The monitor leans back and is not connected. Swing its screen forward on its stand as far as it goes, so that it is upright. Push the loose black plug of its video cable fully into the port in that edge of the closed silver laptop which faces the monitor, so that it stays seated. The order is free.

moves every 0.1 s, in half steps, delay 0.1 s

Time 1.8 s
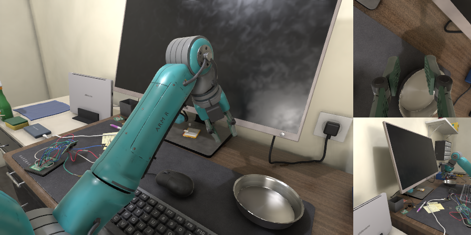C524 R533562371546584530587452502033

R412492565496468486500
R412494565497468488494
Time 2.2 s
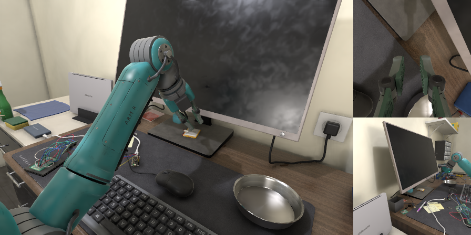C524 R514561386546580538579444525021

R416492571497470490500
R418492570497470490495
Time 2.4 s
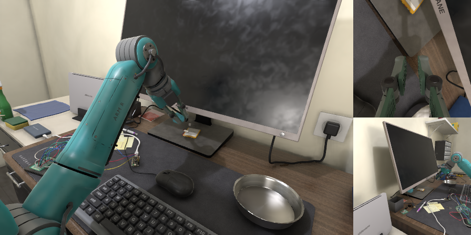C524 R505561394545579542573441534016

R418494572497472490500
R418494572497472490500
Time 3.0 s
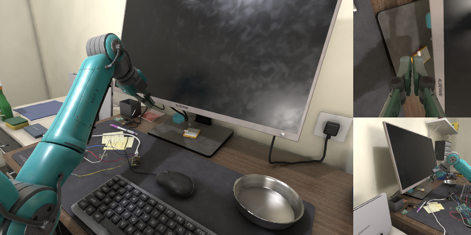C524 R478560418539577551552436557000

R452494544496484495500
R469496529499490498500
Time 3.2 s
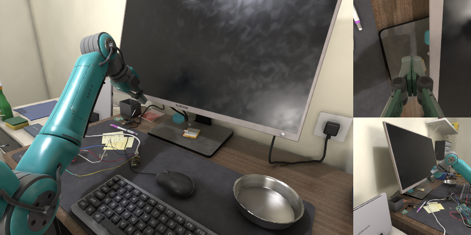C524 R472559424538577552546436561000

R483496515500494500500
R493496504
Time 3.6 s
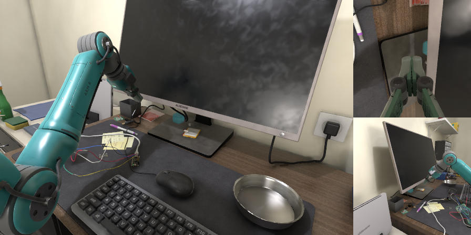C524 R468559427536577553543436563000

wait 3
R501494496
hold
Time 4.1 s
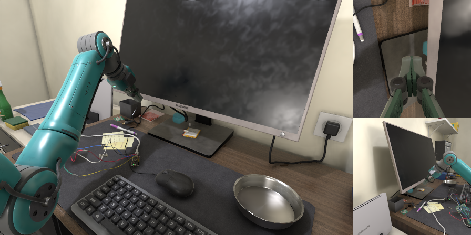C524 R468559427536577553543436563000

hold
hold
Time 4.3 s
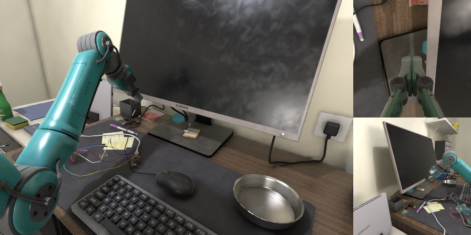C524 R468559427536577553543436563000

R505502505
R512506513
R517506522
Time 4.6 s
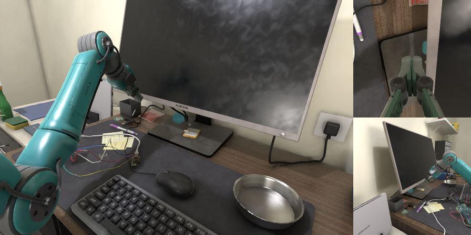C524 R469559428536577553544436563000

R522508529
R525512532
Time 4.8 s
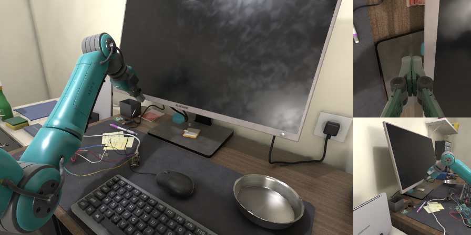C524 R471560431536577553544436563000

R523512531
R520512528
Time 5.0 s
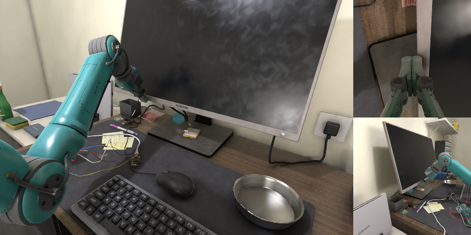C524 R474562434536577553544436563000

R521514530
R521514532
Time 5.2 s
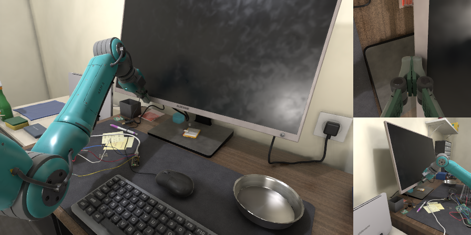C524 R475563437536577552544437564000

R521512532
R521508530
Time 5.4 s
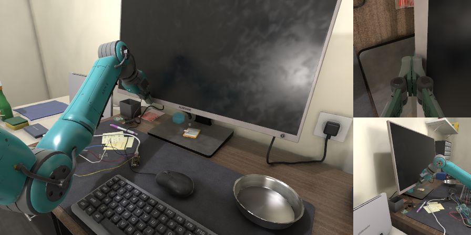C524 R477565440536577552544437564000

R518506528
R517504524
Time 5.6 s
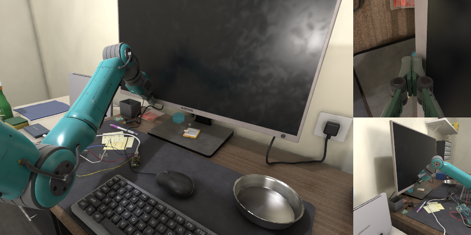C524 R479567443536577552544437564000

R514500521
R511498516
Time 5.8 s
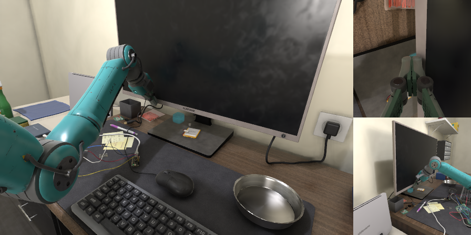C524 R481568445536577552544437564000

R510498514
R510498514
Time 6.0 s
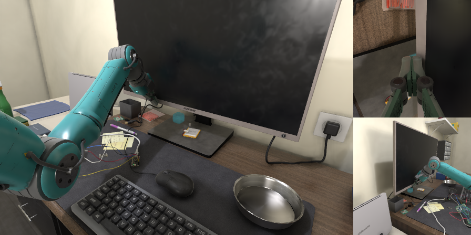C524 R482568446536578552544437564000

hold
hold
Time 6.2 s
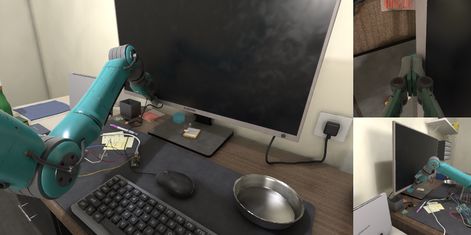C524 R482568446536578552544437564000

hold
R503498503501496498510
R496498499501494496511
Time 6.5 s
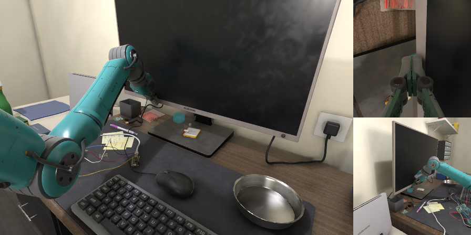C524 R482568447536577552544437564000

R483500492496490493500
R469502486491484490517
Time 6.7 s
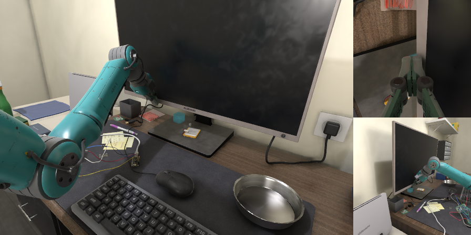C524 R482568447536577553543436564000

R459504486486478485500
R456506489481474484513
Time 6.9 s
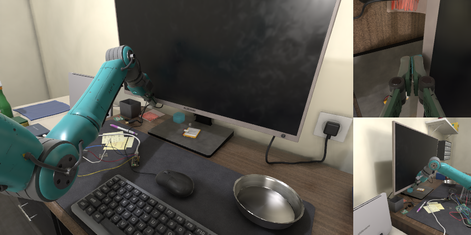C524 R479569445536578552537437569008

R457510493477474484500
R458512497477472484504
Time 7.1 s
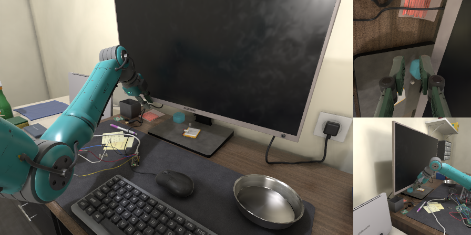C524 R474570444536579550526440576021

R460514498477472484500
R461514500477472484504
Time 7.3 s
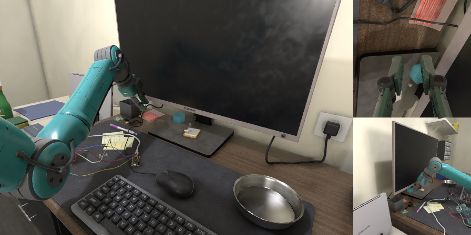C524 R469572444536581547514446583025

R463514502475472486500
R464516504474472487504
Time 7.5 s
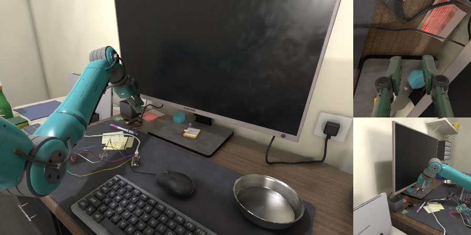C524 R465574444537583543501453588029

R466518505474474487500
R469516507472474489503
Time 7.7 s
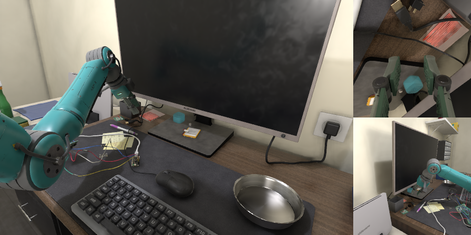C524 R461576445536585539490462592033

R471516508472474489500
R473518507472476489503
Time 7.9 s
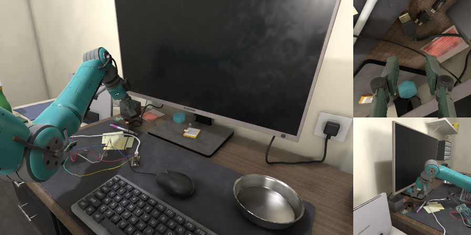C524 R457578446537587533479473594037

R475518507473478491500
R481512507476482494500
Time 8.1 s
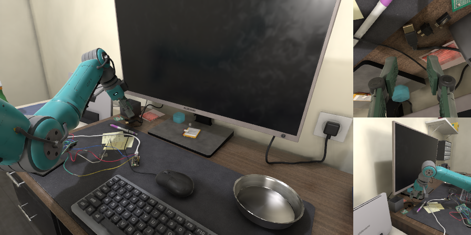C524 R455580447538588527469484594040

R486508504482486495500
R490504503489490497500
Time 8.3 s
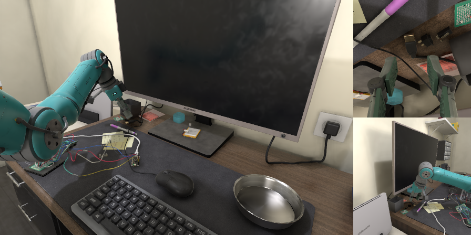C524 R452582448539590521462494592040

R494500500494496500500
R499498498
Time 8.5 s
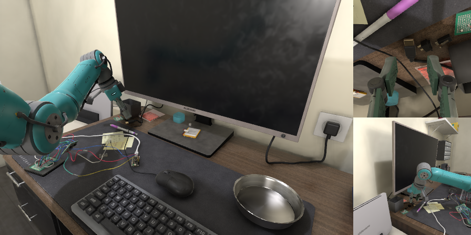C524 R451583449539590519458499591040

hold
hold
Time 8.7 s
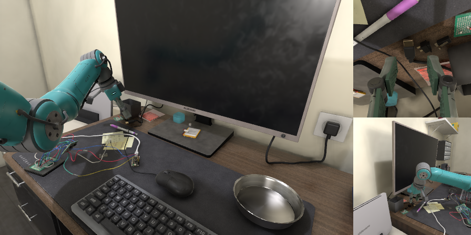C524 R451583449539590518458500591040

R504502499500498500496
R508510500500496500489
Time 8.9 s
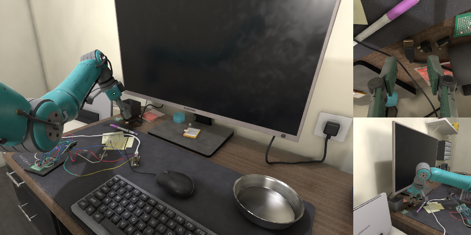C524 R451583449539590518458500591040

R515518500500496500500
R519522501501494502490
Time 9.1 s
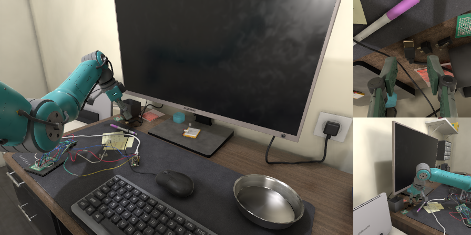C524 R452585449539590518457501590032

R517522502
R513520503502498499500
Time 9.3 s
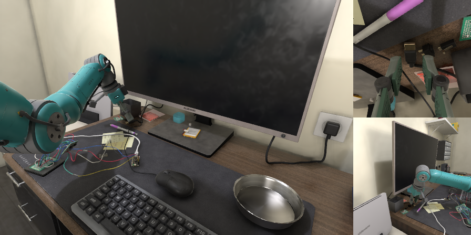C524 R454587449538591519455500589027

R507512502
R504506501
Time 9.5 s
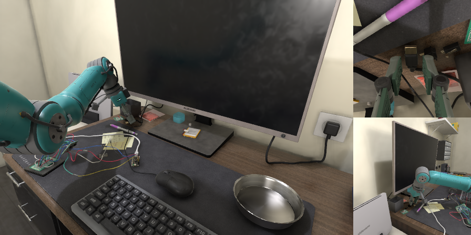C524 R455590450538591519454500589027

hold
hold
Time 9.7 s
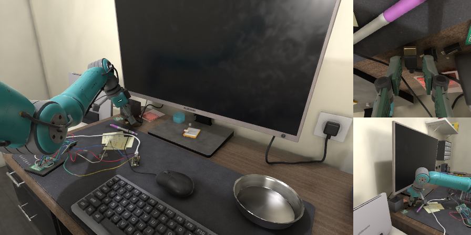C524 R456591450538590520454500589027

R501502496498500501473
hold
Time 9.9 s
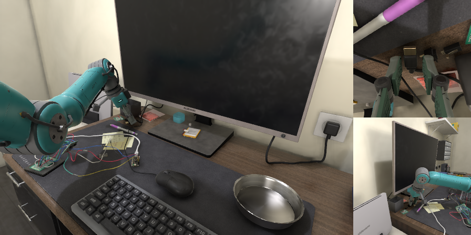C524 R456591450538590520454499589027

hold
hold
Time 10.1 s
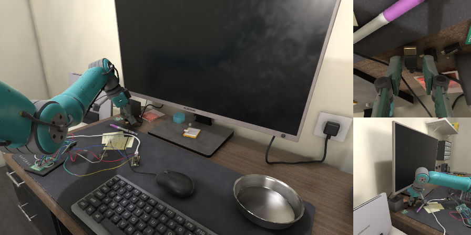C524 R456591450537591520454500589028

hold
R501500498
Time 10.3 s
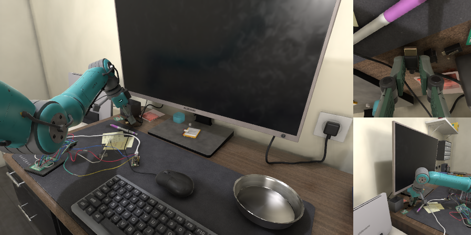C524 R456591450537591519454500589016

hold
hold
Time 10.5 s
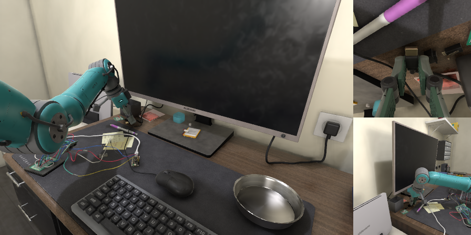C524 R456591450537591519454500589016

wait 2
R499500498500500500514
hold
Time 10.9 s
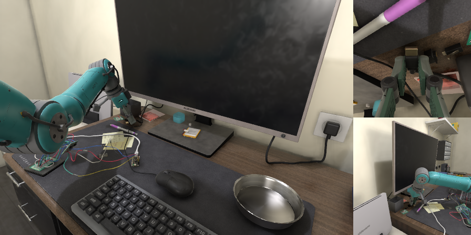C524 R456591450537591519454500589016

hold
hold
